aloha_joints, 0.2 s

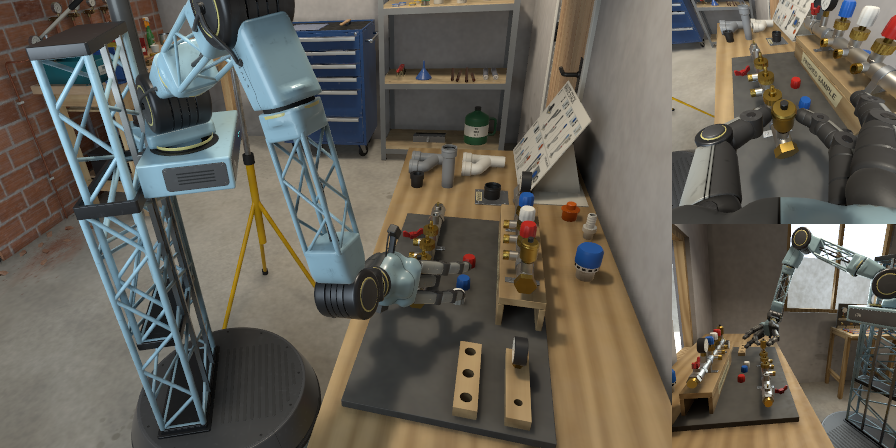R joints 63 58 5 107 65 69 -73, 541 -331 130, 62 68 -39, 74 -68 -1, 30, tips 0 -28 175, 30 95 176, 0 26 178, -30 96 176. Torso joints 585. Base. Camera 303 -1137 733, 8 86 -51, 99 -13 -7
[1.102, 1.014, 0.083, 1.874, 1.135, 1.200, -1.277, 0.20, 0.000, -0.028, 0.175, 0.030, 0.095, 0.176, 0.000, 0.026, 0.178, -0.030, 0.096, 0.176, 0.585, 0.000, 0.000, 0.000]

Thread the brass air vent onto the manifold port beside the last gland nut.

[1.061, 0.989, 0.059, 1.856, 1.080, 1.183, -1.242, 0.29, 0.000, -0.037, 0.175, 0.030, 0.110, 0.168, 0.000, 0.034, 0.178, -0.030, 0.111, 0.168, 0.585, 0.000, 0.000, 0.000]
